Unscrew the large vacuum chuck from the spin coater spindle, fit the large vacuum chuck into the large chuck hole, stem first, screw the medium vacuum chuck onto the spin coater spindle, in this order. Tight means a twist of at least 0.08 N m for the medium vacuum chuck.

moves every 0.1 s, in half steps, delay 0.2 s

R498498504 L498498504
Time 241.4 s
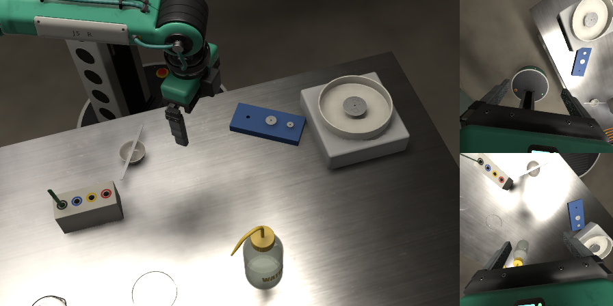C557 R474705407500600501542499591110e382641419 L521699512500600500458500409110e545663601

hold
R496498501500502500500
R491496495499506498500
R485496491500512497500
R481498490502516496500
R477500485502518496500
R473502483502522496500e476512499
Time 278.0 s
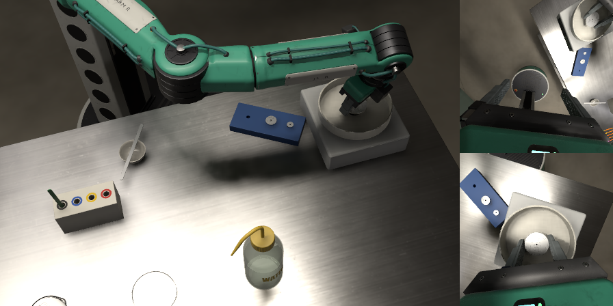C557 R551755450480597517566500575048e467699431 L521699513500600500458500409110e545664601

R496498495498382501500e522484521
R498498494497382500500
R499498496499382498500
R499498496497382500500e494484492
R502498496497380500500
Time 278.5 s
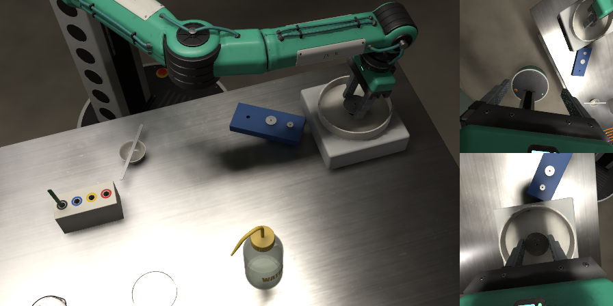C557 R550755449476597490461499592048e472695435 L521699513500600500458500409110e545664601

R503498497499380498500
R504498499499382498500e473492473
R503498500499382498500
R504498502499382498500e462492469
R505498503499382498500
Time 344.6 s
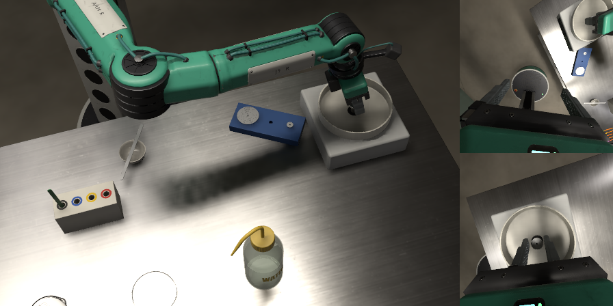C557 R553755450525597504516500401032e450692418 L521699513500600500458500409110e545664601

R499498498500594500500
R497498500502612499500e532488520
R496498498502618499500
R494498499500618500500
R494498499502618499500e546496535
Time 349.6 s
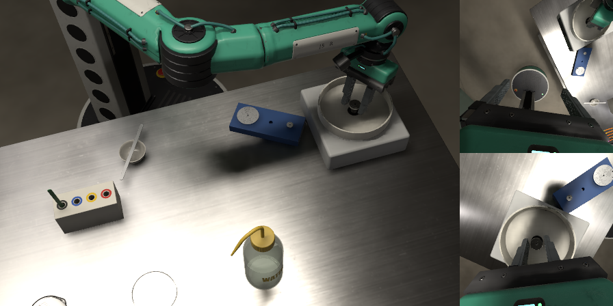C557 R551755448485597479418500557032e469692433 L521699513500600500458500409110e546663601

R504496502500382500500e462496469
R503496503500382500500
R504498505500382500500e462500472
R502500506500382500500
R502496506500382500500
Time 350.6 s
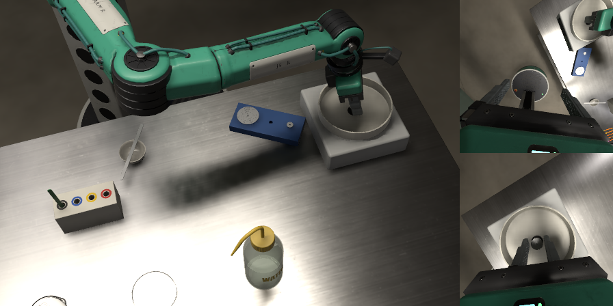C557 R553755449526597501503500400032e451691418 L521699512500600500458500409110e545663601

hold
R498498501500510500468
R500498500500526500500
R499498498500562500500
R499498498500596500500e525488515
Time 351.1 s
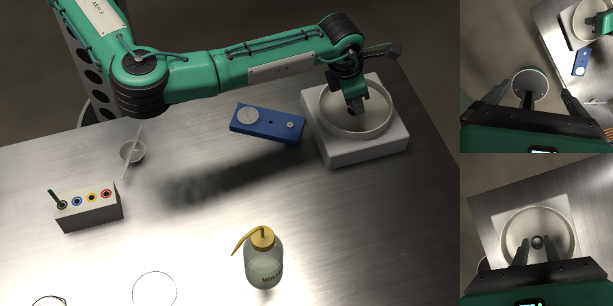C557 R553755450526597504514500401030e450692418 L521699513500600500458500409110e545663601

R496498498500612500500
R496498498502616499500e540490527 Le500502500
R494498499502618499500
R494498499502620499500
R493498501502620499500e549502538
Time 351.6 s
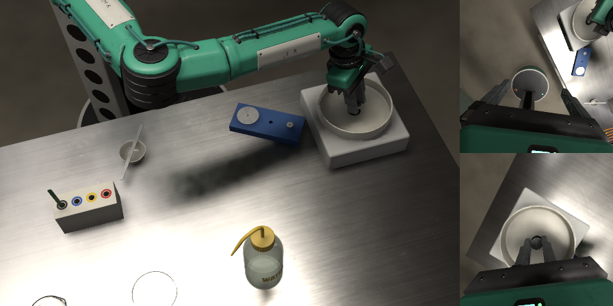C557 R553755448520597483435500424023e456689422 L521699513500600500458500409110e545663601

R493498501502618499500
R493498503502618499500
R493498503502618499500e538516534 Le500504497
R494500505502618499500e532514530
R494500505500620500500e528516529
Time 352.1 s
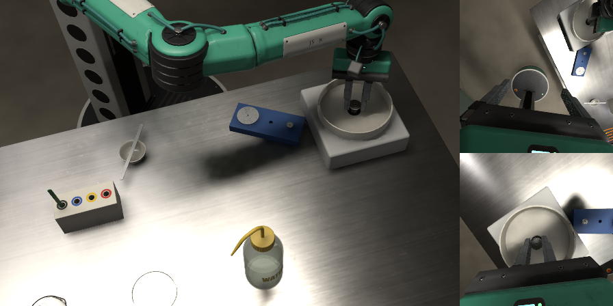C557 R551755448493597475403500526023e467690431 L521699513500600500458500409110e545663601

R495500507500618500500e516518520
R496500508499618498500e510520512
R496500508500618500500e501520504
R499500508502618499500e496518495
R499500508500618500500
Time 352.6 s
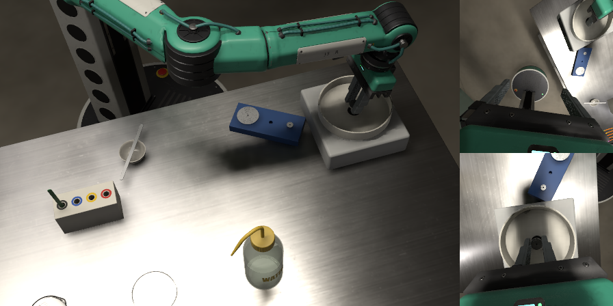C557 R550755449474597495481500598023e472694436 L521699513500600500458500409110e545663601

R501500507500618500500
R502500506502618499500e469510471
R502500506499620498500
R504498505499620498500
R505498503502618499500e458506467
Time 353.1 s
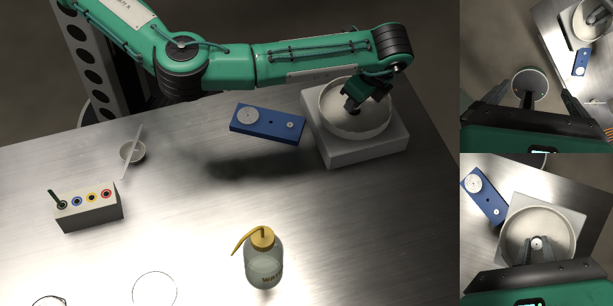C557 R551755451484596521579500561023e466698430 L521699513500600500458500409110e545663601

R504498502502618499500
R503498500500618500500
R503498500500616500500e468492480
R502498499502610499500
R500498500502574499500
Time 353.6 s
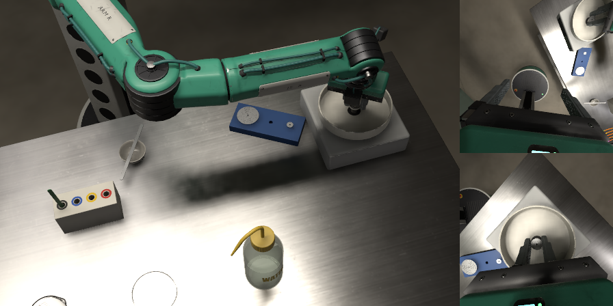C557 R552756451511597523589500455023e454698421 L521699513500600500458500409110e545663601

R498498501500530500500
hold
hold
R497498503500490500510
R498498504500474500509
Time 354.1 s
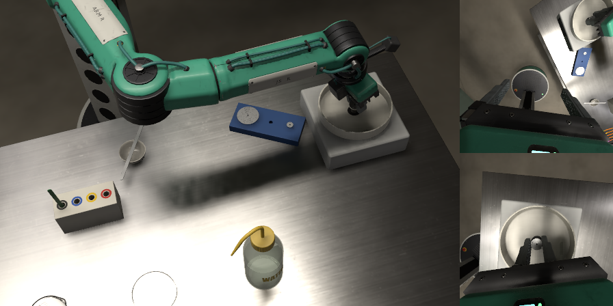C557 R553756450522597514552500415023e450697418 L521699512500600500458500409110e545663601

R497498505498438501500e520506512
R495498507498406501500
R495496504500388500500e541506526
R494498505500382500500
R493496503499382498500
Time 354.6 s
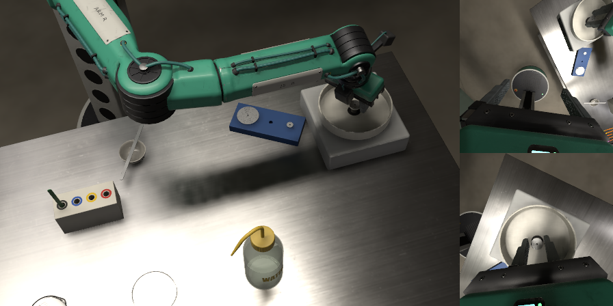C557 R552756451514597521583500444032e453698420 L521699513500600500458500409110e545663601

R491498502498382501500e555502543
R493498501498380501500e552492545
R494498502499380498500
R494498499499380498500
R495498497498382501500e535490536
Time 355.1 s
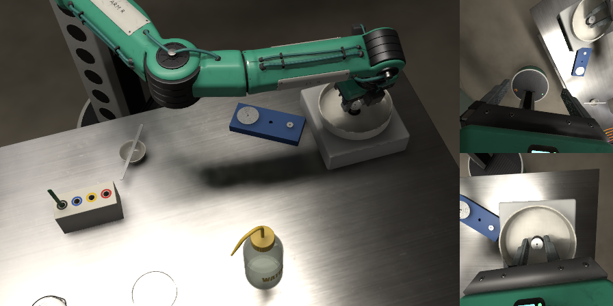C557 R551756451487597523587500550032e464698429 L521699512500600500458500409110e545663601

R496498495498382501500
R496496495497382500500
R499496496497382500500e508484509
R499498496498382501500
R500498497498380501500e495484494
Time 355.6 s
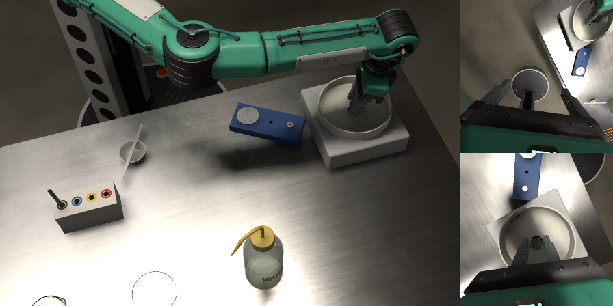C557 R550756449474597499493500600032e471695435 L521699513500600500458500409110e545663601

R503498497500380500500
R503496497500382500500
R503498497500382500500e471488474
R506498501500382500500
R505496503500382500500
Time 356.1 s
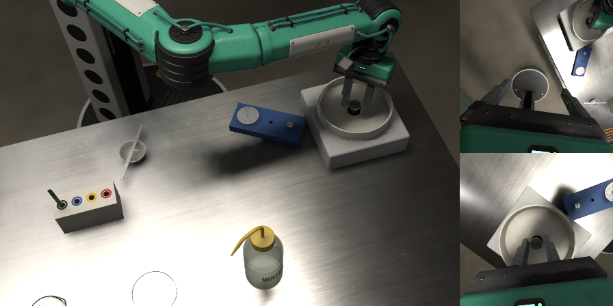C557 R551756448490597476407500537032e468691432 L521699513500600500458500409110e545663601

R504498505500382500500e463498471
R503498503499382498500
R502498506499382498500
R501498507500382500500
R501498507500384500500e475512482
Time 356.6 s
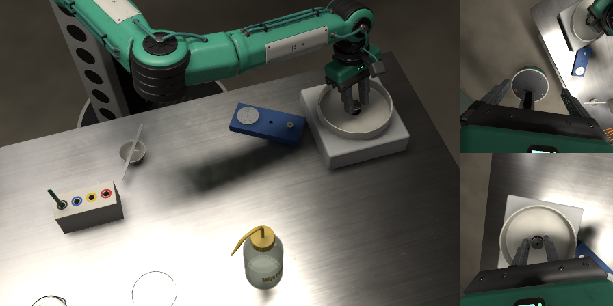C557 R553755448517597481426500433032e457689423 L521699513500600500458500409110e545663601

R501498507500388500500
R499496506499426498500
R498498504500470500500
hold
R498498501500500500500
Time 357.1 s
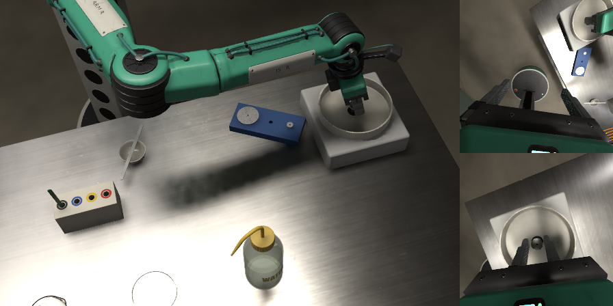C557 R553756450526597504513500401032e450692418 L521699512500600500458500409110e545663601

R498498501499502498468
R498498501500508500500
R498496501500520500500
R498498501500552500500e513492507
R497498500500590500500
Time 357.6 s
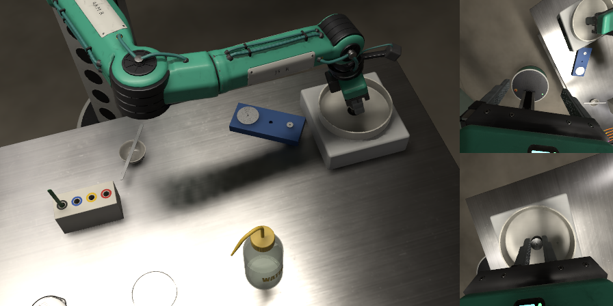C557 R553756450526597504514500401024e450692418 L521699512500600500458500409110e545663601

R496498498500610500500
R496498498502616499500e539492525
R494498499503618500500
R494498499503620500500e546496535
R493498501502620499500
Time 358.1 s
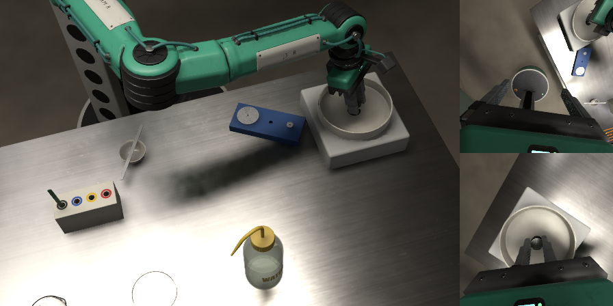C557 R553756448520597484438500421023e456690422 L521699513500600500458500409110e545663601

R493498501500618500500
R493498503500618500500e544510539
R493498503499620498500e539512535
R494498505500620500500e534516532
R495498507502618499500e527518527
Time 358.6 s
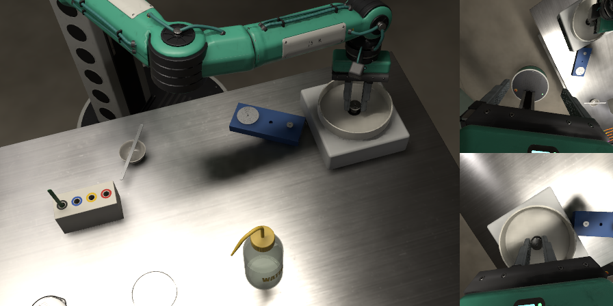C557 R551756448494597475402500521023e467690430 L521699513500600500458500409110e545663601

R495498507500618497500e518520519
R496498508500618500500e513518516
R496498508500618500500e509516508
R499498508499618498500e495516497
R501498507499618498500
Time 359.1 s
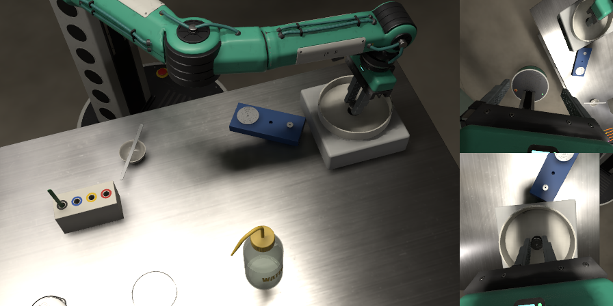C557 R550756449474596494477500597023e472694436 L521699513500600500458500409110e545663601

R501498507502618499500
R502498506502618499500e470514473
R504498505500618500500
R504498505500618500500e461504467
R504498502499618498500
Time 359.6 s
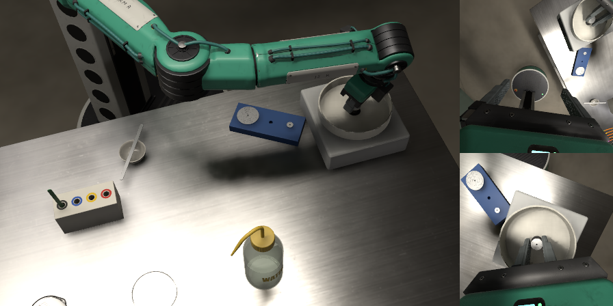C557 R551756451483597520577500564023e466698430 L521699513500600500458500409110e545663601

R504498502500618500500
R504498499502618499500e459494472
R504498499502618499500
R503498497500614500500
R502498499500584500500
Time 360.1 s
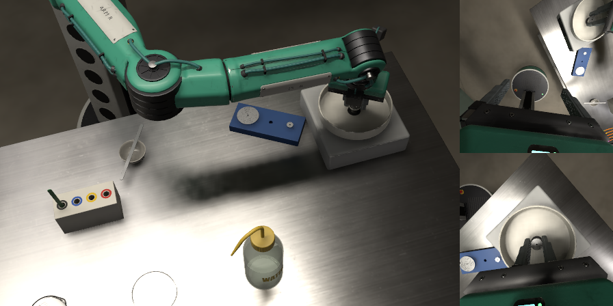C557 R552756451510597524591500460023e454698421 L521699513500600500458500409110e545663601

R498498501500538500500
hold
hold
R497498503500498500510
R497498503500490500508
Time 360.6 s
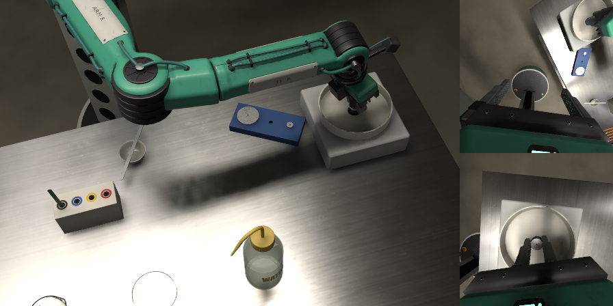C557 R553756450522597514552500415023e450696418 L521699512500600500458500409110e545663601

R497498503500476500500
R497498505498440501500e520504512
R495498507498406501500
R497498505500388500500
R494498505500382500500e546508532
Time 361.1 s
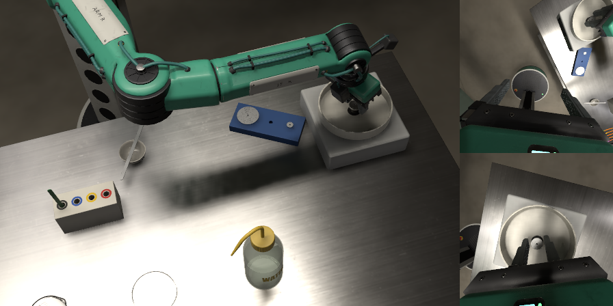C557 R552756450518597518571500429031e451697419 L521699512500600500458500409110e545663601

R493498503500380500500e552502538
R491496502499382498500e556500540
R493498501497382500500e557496544
R494498499497380500500
R494498499498380501500
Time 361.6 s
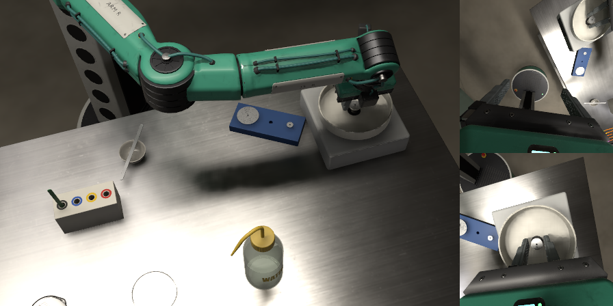C557 R551756451492596525596500530031e462698427 L521699513500600500458500409110e545663601

R495498497498382501500e537488537
R496498495500382500500
R496496495500382500500
R497498497499382498500e509484508
R499498496497382500500
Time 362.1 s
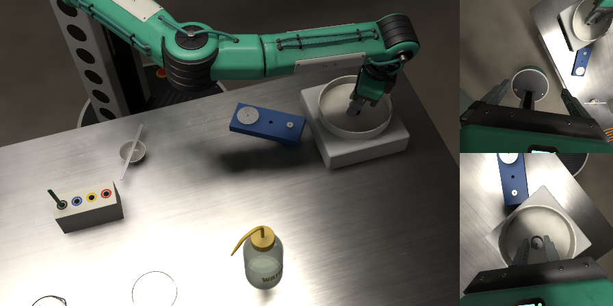C557 R550756450474597504515500599031e471696435 L521699513500600500458500409110e545663601

R501498494497382500500
R503498497500380500500e485490484
R504496499500382500500
R504496499500382500500e477486478
R503498500500382500500
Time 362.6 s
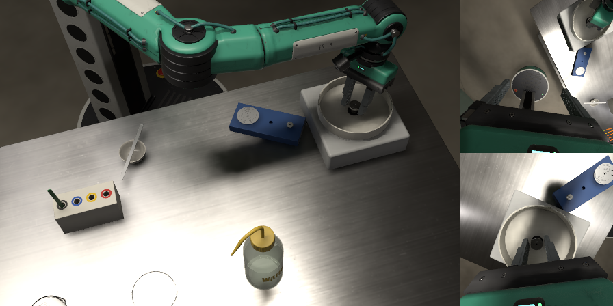C557 R551756448485597479418500557031e469692433 L521699513500600500458500409110e545663601

R504496502500382500500
R504498505499382498500e463498471
R504500505499382498500
R502498506498382501500
R502496506500382500500
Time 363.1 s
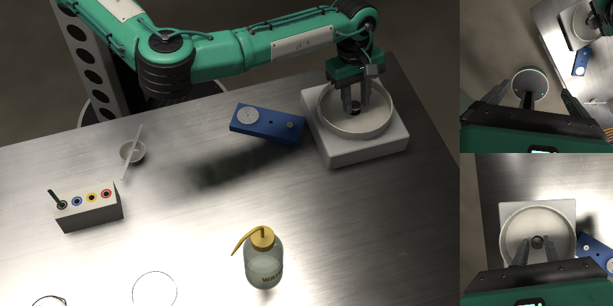C557 R552756448513597478413500451031e460689425 L521699513500600500458500409110e545663601

R501498507500384500500e469512481
R498498507500390500500
R499498506499424498500
hold
R500498503500494500500
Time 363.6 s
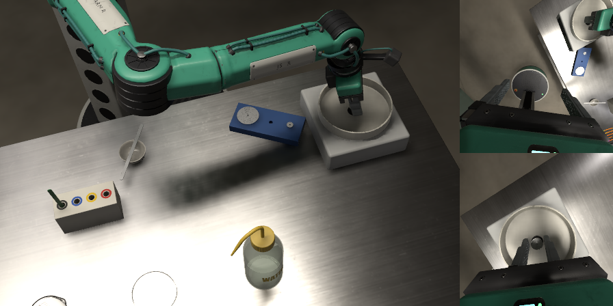C557 R553756449525597501502500400031e451691418 L521699512500600500458500409110e545663601

R497496503
hold
hold
hold
hold
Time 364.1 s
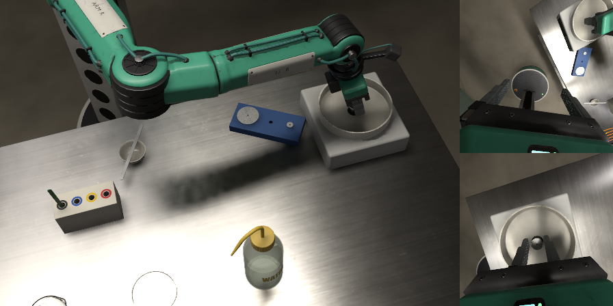C557 R553756450526597504516500401031e450693418 L521699513500600500458500409110e545663601

R501498502
hold
hold
hold
R497496503500510500468
R498496501500526500500
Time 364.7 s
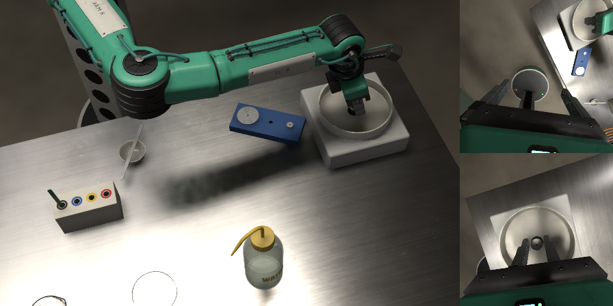C557 R553756450525597504516500401031e450693418 L521699513500600500458500409110e545663601

R499498498500560500500e516490510
R499500498500594500500
R499498498500612500500
R496496498500618500500e540492527
R494496499500618500500
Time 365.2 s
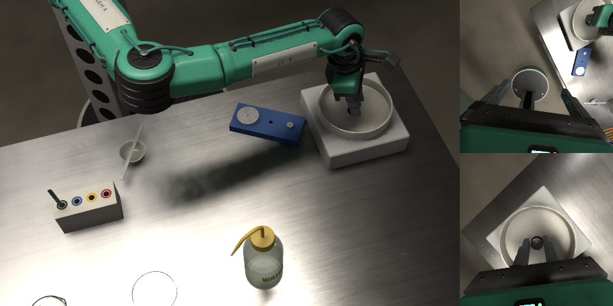C557 R553756449524597491463500407024e452691419 L521699512500600500458500409110e545663601

R494498499500618500500e547494536
R493498501500620500500
R494498502500620500500
R493498503502618499500
R494498505502618499500e538514534
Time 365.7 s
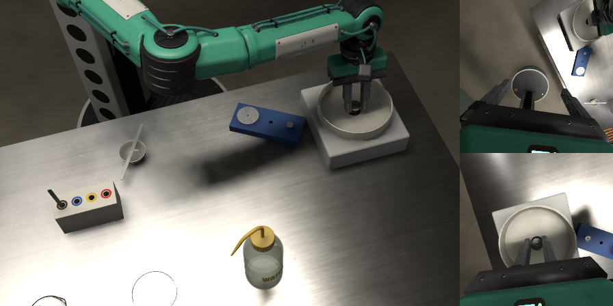C557 R552756448502597474400500493024e463689427 L521699513500600500458500409110e545664601

R494498505502620499500e532510530
R495498507502620499500e530514527
R496498508500618500500e520520522
R498498510500618500500e511520514
R499498508502618499500e504516505
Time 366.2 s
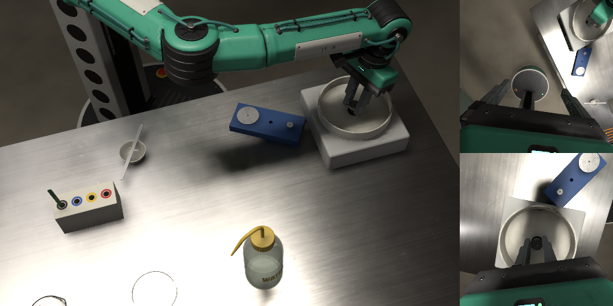C557 R550756449477597487450500587024e471692435 L521699513500600500458500409110e545663601

R499498508500618497500
R502498509500620497500
R503498507502620499500e478514479
R503498507502618499500e470508473
R505498506502618499500e461510467
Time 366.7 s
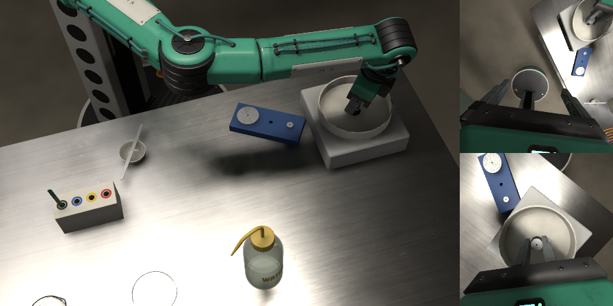C557 R550756450478597514556500583024e470697433 L521699513500600500458500409110e545663601

R507498505502618499500e461512467
R507498502502618499500e458506467
R506498501500620497500
R506498501500620500500
R504496499500616500500e468490480
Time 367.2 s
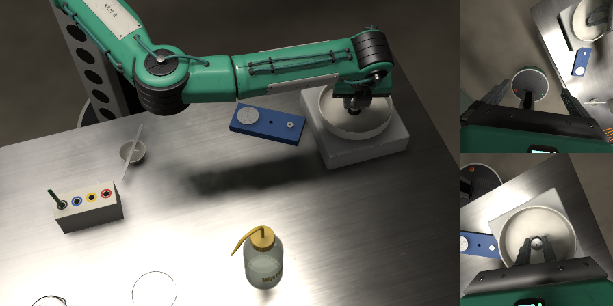C557 R552756451503597526599500487024e459698424 L521699513500600500458500409110e545663601

R504496499502610499500
R502496499502574499500
R500496500500530500500
hold
R500496503
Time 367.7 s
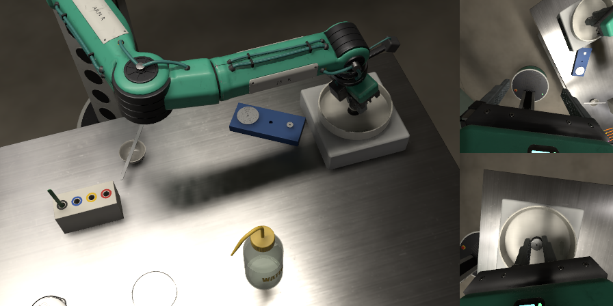C557 R553756450522597514553500415024e451696418 L521699512500600500458500409110e545663601

hold
hold
R500496503500490500510
R498496504500474500508
R495498504500440500500e512506508
R494500505498406501500
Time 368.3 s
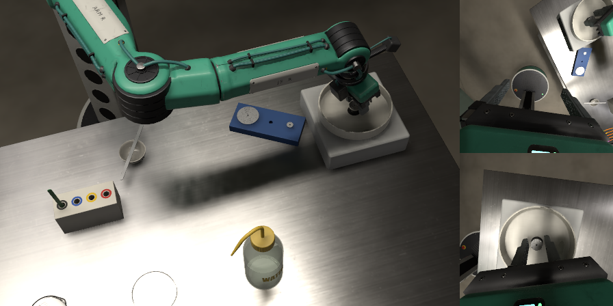C557 R553756450521597515557500418033e451696418 L521699512500600500458500409110e545663601

R494500505498390501500
R492500506500388500500e545508530
R493498503500388500500e546502535
R491496502499388498500e550498536
R491498502499388498500e553498540
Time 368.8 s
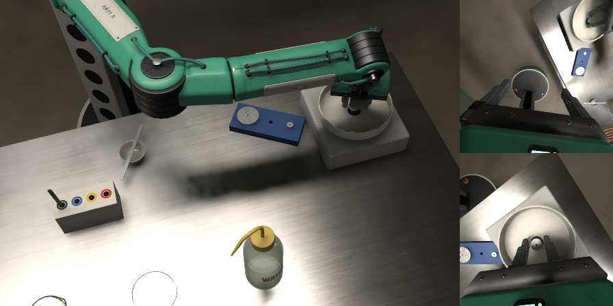C557 R552756451501597526600500494032e457698423 L521699512500600500458500409110e545663601

R494498499498388501500e549496545
R494498499498386501500
R493498498500386500500
R495498497499388498500e533490528
R496496495497388500500
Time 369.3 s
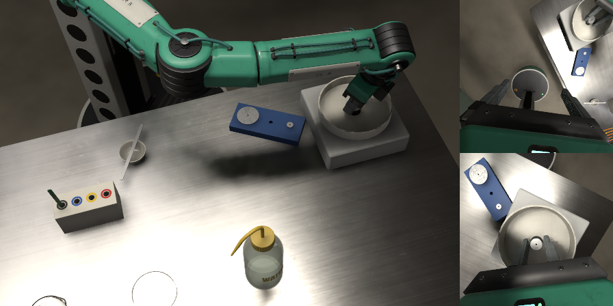C557 R550756450478596514554500584032e468697432 L521699513500600500458500409110e545663601

R499496496497388500500
R500496497500388500500e509486508
R500500497500388500500
R502498496500388500500
R502498496498388501500e486490486
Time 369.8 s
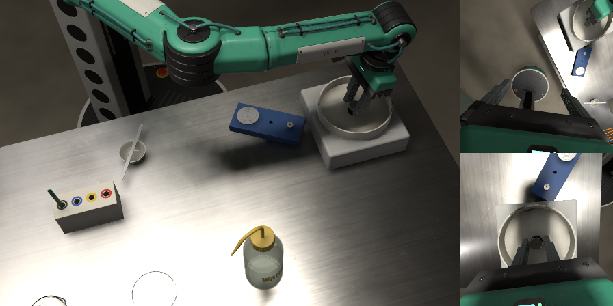C557 R550756449477597488453500589032e472694436 L521699513500600500458500409110e545663601

R503496497497388500500
R503496500499388498500e471486474
R504498502500388500500
R504498502500388500500
R503498503500388500500e463502471
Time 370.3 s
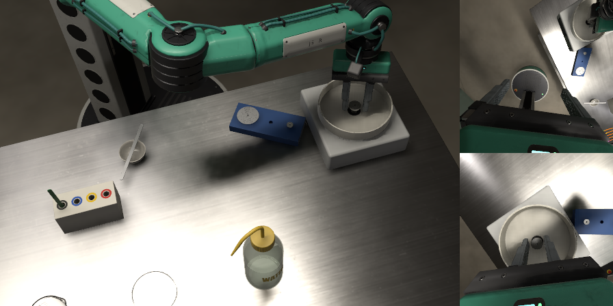C557 R552756448499597474400500503032e466690430 L521699513500600500458500409110e545663601

R504498505500388500500
R502498506500396500500e470500478
R501498504500436500500
R500496503499478498500
hold
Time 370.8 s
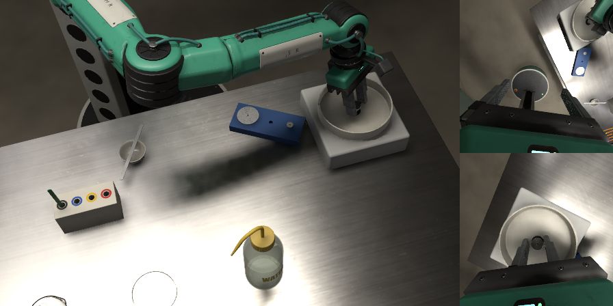C557 R553756449521597485443500418032e456689422 L521699513500600500458500409110e545663601

R498498501500500500500
hold
hold
R497498503500510500487
R497498503500526500500
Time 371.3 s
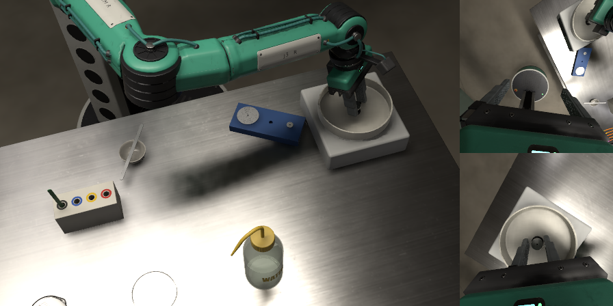C557 R553756449522597486446500416032e455689421 L521699513500600500458500409110e545664601

R497498500500560500500
R496498501500594500500
R494498499500610500500
R493498501502614499494e543500534
R494498502502614499500
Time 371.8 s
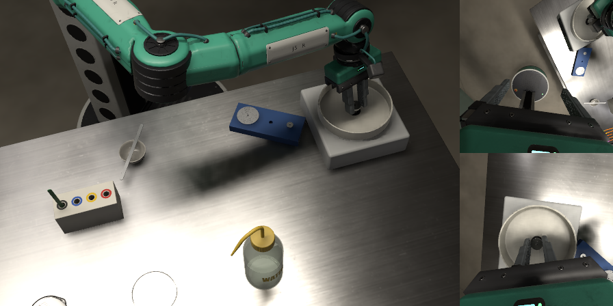C557 R552756448511597477411500455024e459689424 L521699513500600500458500409110e545664601

R494498502500612500500
R494498505500612500500
R494498505500612500500e532514530
R495498507500612500500e524512527
R495498507500612500500e516516520
